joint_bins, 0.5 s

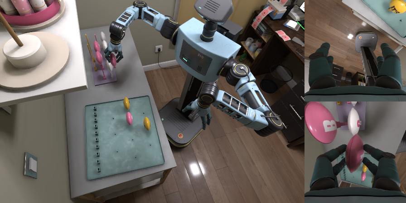R joints 120 99 -108 127 -99 94 57, 385 -415 271, 22 -11 -97, -84 48 -24, 34, tips 19 -25 130, 19 25 131, -19 25 131, -19 -24 131. L joints 82 65 -59 131 -77 110 -23, 345 222 320, 0 0 -100, 0 -100 0, 112, tips 19 66 131, 19 -66 131, -19 -66 131, -19 66 131. Torso joints 729. Base. Camera 817 348 1157, -38 -35 -86, -72 70 3

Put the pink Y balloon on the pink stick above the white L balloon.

138 165 149 81 121 146 38 42 128 128 128 128 128 128 128 128 128 128 128 128 128 128 128 128 128 128 128 255 128 128 128 128 128 128 128 128 128 128 128 128 128 128 128 128
